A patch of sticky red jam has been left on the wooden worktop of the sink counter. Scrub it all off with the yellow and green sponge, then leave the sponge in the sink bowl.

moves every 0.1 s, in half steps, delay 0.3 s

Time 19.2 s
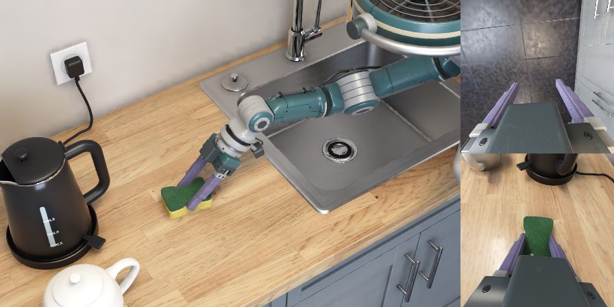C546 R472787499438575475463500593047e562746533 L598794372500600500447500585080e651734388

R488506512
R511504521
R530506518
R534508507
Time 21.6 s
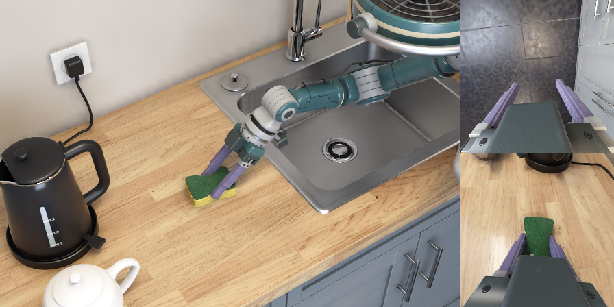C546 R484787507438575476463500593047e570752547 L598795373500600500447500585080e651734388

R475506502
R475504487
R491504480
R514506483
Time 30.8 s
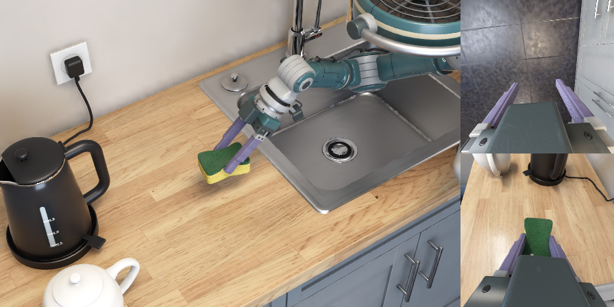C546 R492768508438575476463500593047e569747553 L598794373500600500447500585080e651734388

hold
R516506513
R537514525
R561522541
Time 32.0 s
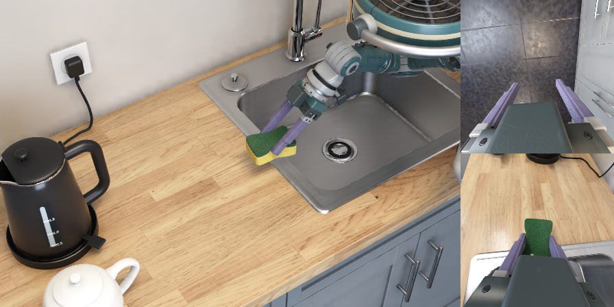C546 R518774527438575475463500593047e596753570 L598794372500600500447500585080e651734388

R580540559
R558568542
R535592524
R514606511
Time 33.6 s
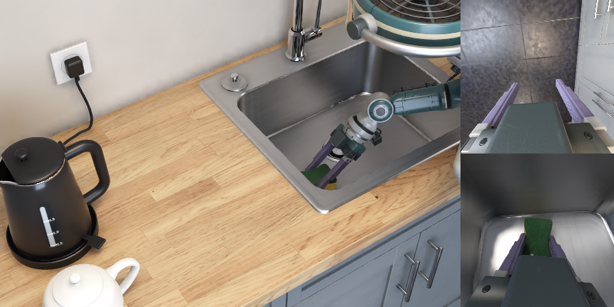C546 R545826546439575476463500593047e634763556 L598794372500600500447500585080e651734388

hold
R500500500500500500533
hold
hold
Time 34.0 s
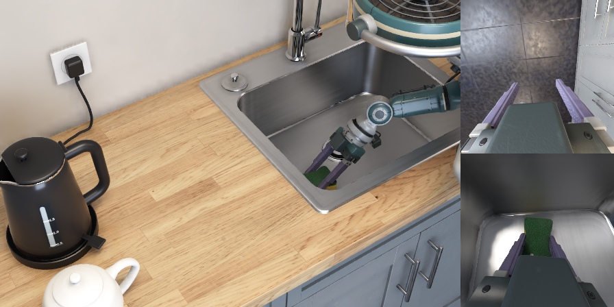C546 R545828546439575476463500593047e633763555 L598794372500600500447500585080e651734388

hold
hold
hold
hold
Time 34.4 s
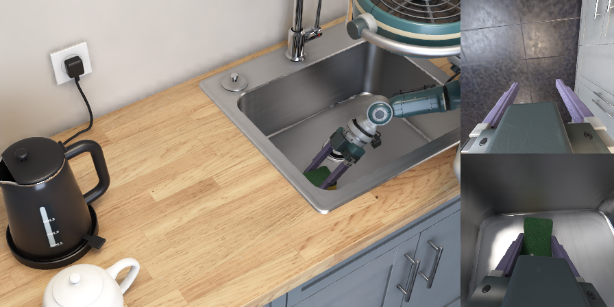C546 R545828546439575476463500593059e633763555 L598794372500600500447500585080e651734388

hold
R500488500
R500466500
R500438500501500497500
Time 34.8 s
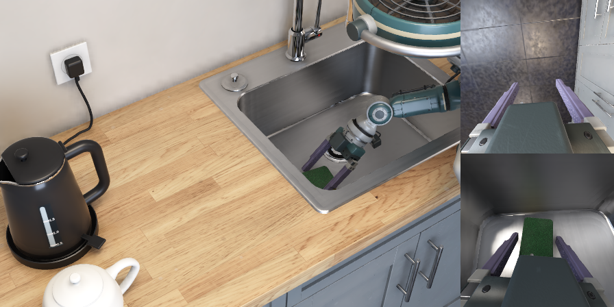C546 R545828546439575476463500593080e633763555 L598794372500600500447500585080e651734388

R498412501503500492500
R496396500505500487500
R495392498505500482500
R495390498506500480500e447486545
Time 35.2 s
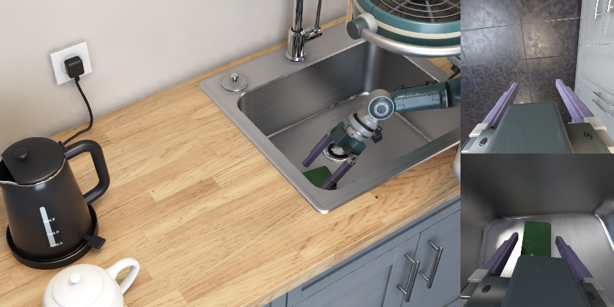C546 R545822546439576476463500593080e635762556 L598794372500600500447500585080e651734388

R495392498508500479500
R494394496508500479500
R494400496507498482500
R495418498506498484500
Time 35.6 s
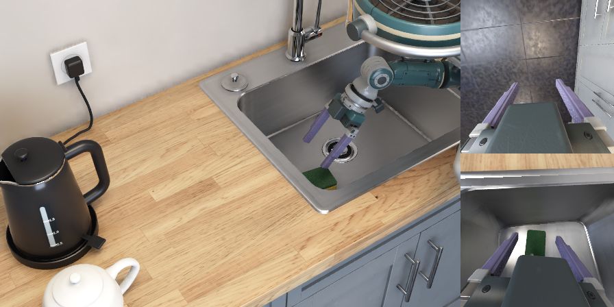C546 R544800546448583479463500593080e630758564 L598794372500600500447500585080e651734388

R497442499504500489500
R497470499501500493500e469474520
R499488498
R500498500
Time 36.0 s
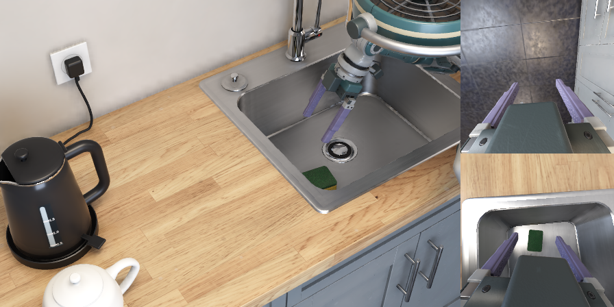C546 R543780545459590484463499593080e613752573 L598795373500600500447500585080e651734388

hold
hold
hold
hold
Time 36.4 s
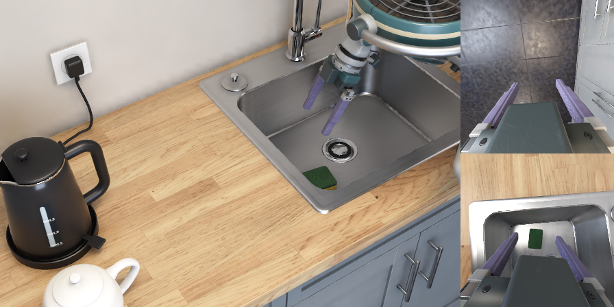C546 R543776545462591485463500593080e609749576 L598794372500600500447500585080e651734388

hold
hold
hold
hold
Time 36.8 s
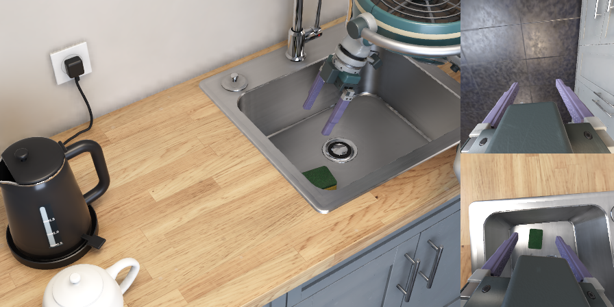C546 R543776545462591485463500593080e609749576 L598794372500600500447500585080e651734388

hold
hold
hold
hold
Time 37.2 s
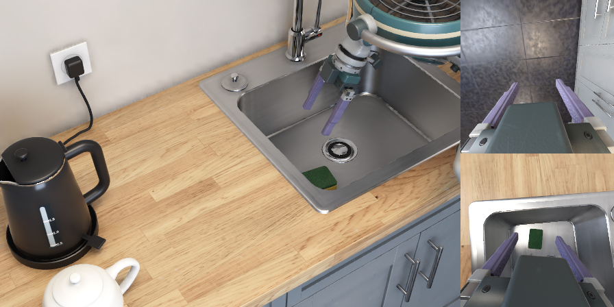C546 R543776545462591485463500593080e609749576 L598794372500600500447500585080e651734388

hold
hold
hold
hold
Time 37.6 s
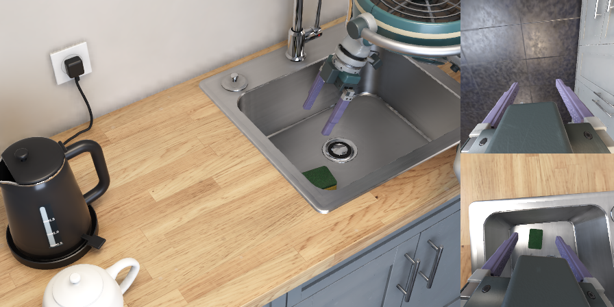C546 R543776545462591485463500593080e609749576 L598794372500600500447500585080e651734388

done
